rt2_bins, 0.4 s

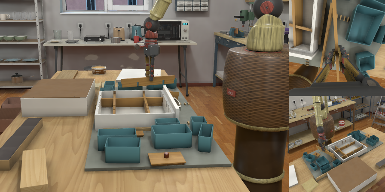R 418 -416 127, 0 -1 -100, -3 -100 1, 9. Base. Camera 1141 1200 509, -38 -89 -27, -92 39 0

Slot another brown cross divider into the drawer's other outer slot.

0 143 149 155 129 128 187 255 128 128 128
